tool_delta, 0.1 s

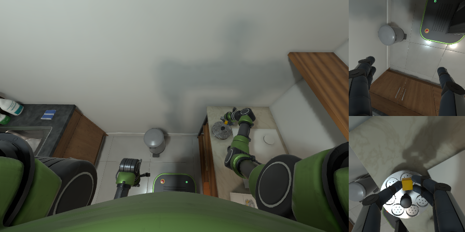R 421 903 460, 12 98 17, 90 -3 -43, 17, tips 0 -17 145, 12 18 147, -12 17 147. L -228 869 80, -8 96 28, 4 28 -96, 126, tips 0 75 145, 12 -74 147, -12 -74 147. Base. Camera 1821, 0 87 50, 100 0 0

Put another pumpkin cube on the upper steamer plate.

R499500504500500500485t500510496i500491497m500491497 L500500500i500500500m500500500 B500500500
